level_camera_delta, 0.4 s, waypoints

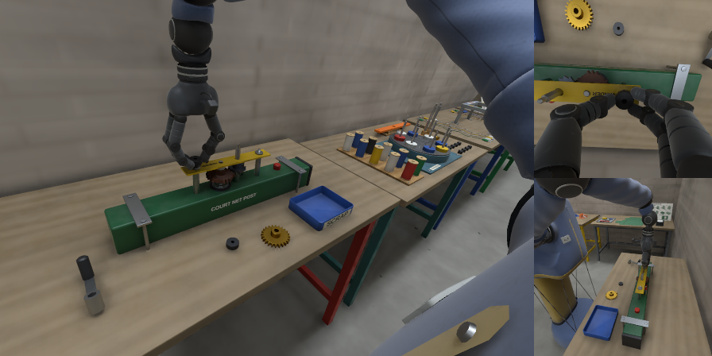R -141 289 552, 0 100 0, -79 0 -61, 20, tips 0 -22 176, 15 21 177, -15 19 177. Camera 472, 6 51 86, 99 -11 0

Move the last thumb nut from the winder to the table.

R498499499500409500485t500515494i500489496m500490497
